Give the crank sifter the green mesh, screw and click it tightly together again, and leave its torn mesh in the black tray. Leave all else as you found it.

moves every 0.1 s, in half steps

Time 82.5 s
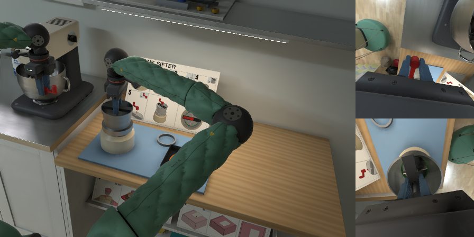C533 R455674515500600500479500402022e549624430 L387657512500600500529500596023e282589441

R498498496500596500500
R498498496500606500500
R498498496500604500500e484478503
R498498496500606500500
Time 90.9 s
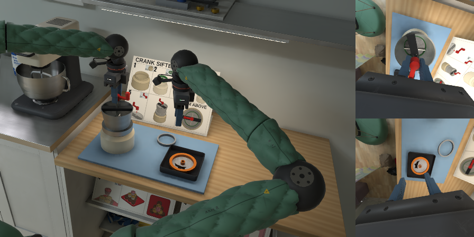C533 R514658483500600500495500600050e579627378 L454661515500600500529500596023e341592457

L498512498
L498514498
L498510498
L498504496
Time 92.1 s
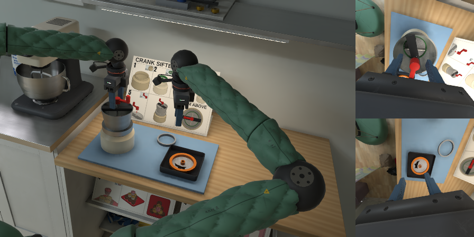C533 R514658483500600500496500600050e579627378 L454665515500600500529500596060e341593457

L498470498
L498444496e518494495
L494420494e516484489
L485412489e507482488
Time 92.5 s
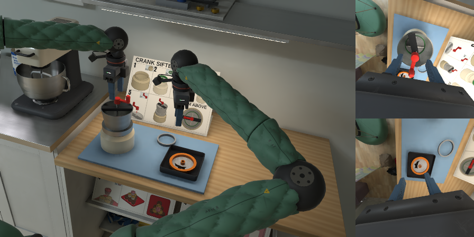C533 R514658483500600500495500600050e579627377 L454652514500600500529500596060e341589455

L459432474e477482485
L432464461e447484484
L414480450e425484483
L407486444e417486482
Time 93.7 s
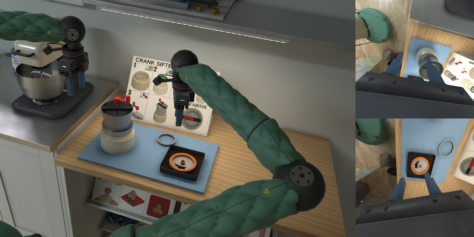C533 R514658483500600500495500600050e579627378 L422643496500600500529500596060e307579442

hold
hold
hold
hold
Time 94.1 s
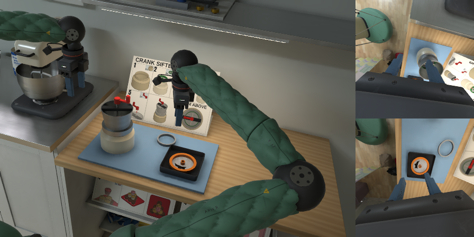C533 R514658483500600500495500600050e579627378 L422643496500600500529500596060e307579442

hold
hold
hold
hold
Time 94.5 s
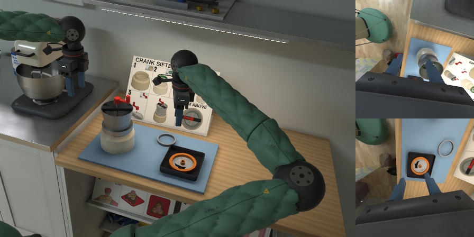C533 R514658483500600500495500600050e579627378 L422643496500600500529500596060e307579442

done
